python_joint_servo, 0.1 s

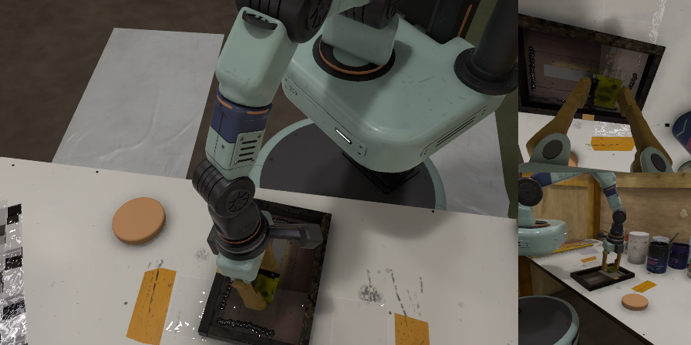R joints -19 55 100 22 29 54, 331 135 404, -11 16 -98, 81 58 0, 44. Torso joints 335. Camera 500 359 1054, -35 -47 -81, -80 60 0
arm.servo_j([-0.332, 0.957, 1.752, 0.378, 0.508, 0.941])
arm.gripper.move(0.044)
torso.move(0.335)

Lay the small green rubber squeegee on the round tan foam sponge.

arm.servo_j([-0.332, 0.896, 1.771, 0.351, 0.552, 0.972])
arm.gripper.move(0.037)
